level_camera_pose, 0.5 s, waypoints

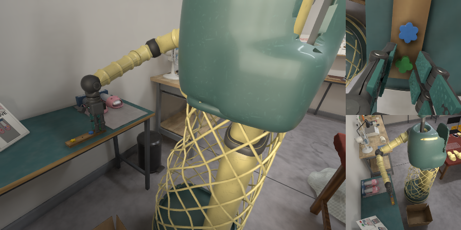R -363 473 737, 0 100 0, -70 0 71, 31. Base. Camera 1289, 3 46 89, 100 -7 0
R409618434500600500430500571031 B500500500

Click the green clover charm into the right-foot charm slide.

R409618434500600500430500571000
